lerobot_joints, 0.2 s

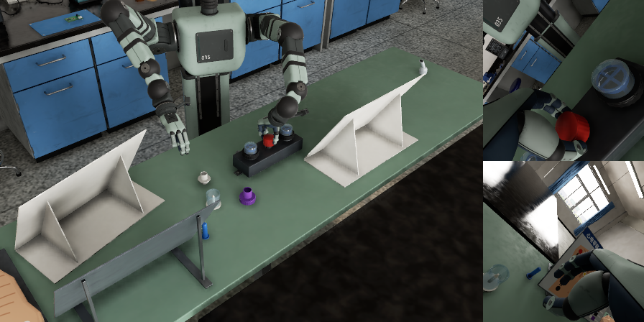R joints 140 29 20 102 10 14 -33, 635 -218 187, 35 6 -94, 92 16 35, 27, tips 12 20 104, 20 59 106, 5 59 105, -8 34 55. L joints 112 2 16 57 -30 -86 -118, 514 103 84, 2 2 -100, 91 40 3, 38, tips 12 -12 104, 20 -63 105, 5 -63 105, -8 -36 47. Torso joints 670. Base. Camera 1836 -352 1097, -75 20 -62, 26 97 0
{"right_j1.pos": 140.3, "right_j2.pos": 29.3, "right_j3.pos": 20.0, "right_j4.pos": 102.2, "right_j5.pos": 9.6, "right_j6.pos": 14.3, "right_j7.pos": -33.5, "right_grip.pos": 33, "right_thumb_x.pos": 12.4, "right_thumb_y.pos": 19.6, "right_thumb_z.pos": 104.5, "right_index_x.pos": 20.0, "right_index_y.pos": 58.9, "right_index_z.pos": 105.7, "right_middle_x.pos": 5.4, "right_middle_y.pos": 58.9, "right_middle_z.pos": 105.4, "right_ring_x.pos": -8.3, "right_ring_y.pos": 34.0, "right_ring_z.pos": 55.1, "left_j1.pos": 112.0, "left_j2.pos": 2.3, "left_j3.pos": 15.8, "left_j4.pos": 57.2, "left_j5.pos": -30.3, "left_j6.pos": -85.9, "left_j7.pos": -118.2, "left_grip.pos": 47, "left_thumb_x.pos": 11.9, "left_thumb_y.pos": -12.5, "left_thumb_z.pos": 104.5, "left_index_x.pos": 19.9, "left_index_y.pos": -63.1, "left_index_z.pos": 105.2, "left_middle_x.pos": 4.7, "left_middle_y.pos": -63.4, "left_middle_z.pos": 105.0, "left_ring_x.pos": -8.5, "left_ring_y.pos": -35.9, "left_ring_z.pos": 46.7, "t1.pos": 669.9, "forward.pos": 0.0, "left.pos": 0.0, "turn_left.pos": 0.0}

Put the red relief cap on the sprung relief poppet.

{"right_j1.pos": 140.4, "right_j2.pos": 29.3, "right_j3.pos": 20.0, "right_j4.pos": 102.2, "right_j5.pos": 9.6, "right_j6.pos": 14.3, "right_j7.pos": -33.5, "right_grip.pos": 34, "right_thumb_x.pos": 12.0, "right_thumb_y.pos": 19.0, "right_thumb_z.pos": 104.5, "right_index_x.pos": 20.1, "right_index_y.pos": 59.0, "right_index_z.pos": 105.7, "right_middle_x.pos": 5.4, "right_middle_y.pos": 58.7, "right_middle_z.pos": 105.4, "right_ring_x.pos": -8.4, "right_ring_y.pos": 34.2, "right_ring_z.pos": 54.5, "left_j1.pos": 116.5, "left_j2.pos": 8.7, "left_j3.pos": 18.1, "left_j4.pos": 67.9, "left_j5.pos": -24.2, "left_j6.pos": -71.3, "left_j7.pos": -105.5, "left_grip.pos": 62, "left_thumb_x.pos": 12.7, "left_thumb_y.pos": -7.9, "left_thumb_z.pos": 104.6, "left_index_x.pos": 19.9, "left_index_y.pos": -72.0, "left_index_z.pos": 105.2, "left_middle_x.pos": 5.7, "left_middle_y.pos": -71.4, "left_middle_z.pos": 105.0, "left_ring_x.pos": -8.5, "left_ring_y.pos": -34.9, "left_ring_z.pos": 50.7, "t1.pos": 669.9, "forward.pos": 0.1, "left.pos": 0.0, "turn_left.pos": 0.0}
